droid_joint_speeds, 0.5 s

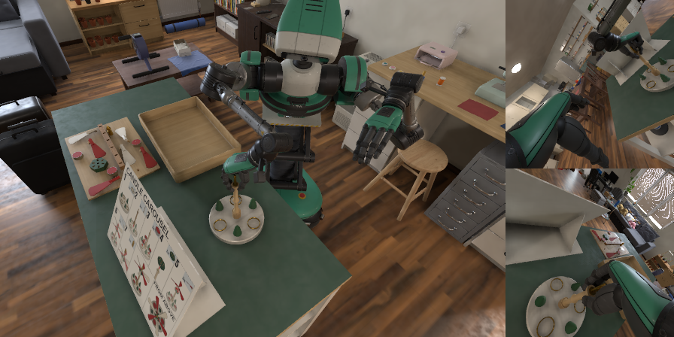R joints 131 19 -116 64 94 -116 135, 607 -215 190, 1 -1 -100, -21 -98 1, 6, tips 14 36 125, 24 56 125, 5 57 125, -10 43 56, -22 42 51. L joints 78 38 -20 114 63 -90 1, 556 149 309, 42 -6 -90, -65 67 -35, 96, tips 15 12 123, 21 -106 124, 4 -106 125, -13 -107 122, -28 -104 102. Torso joints 154. Base. Camera 1109 -154 834, -67 -2 -74, -5 100 2

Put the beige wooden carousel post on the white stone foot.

[0.00, 0.00, 0.00, 0.00, 0.00, 0.00, 0.00, 0.82, -0.001, -0.023, 0.001, 0.002, 0.019, 0.002, 0.000, 0.020, 0.003, 0.000, -0.002, 0.001, -0.001, -0.002, 0.002, 0.00, 0.00, 0.00, 0.00, 0.00, 0.00, 0.00, 0.00, 0.000, 0.000, 0.000, 0.000, 0.000, 0.000, 0.000, 0.000, 0.000, 0.000, 0.000, 0.000, 0.000, 0.000, 0.000, 0.000, 0.000, 0.000, 0.000]
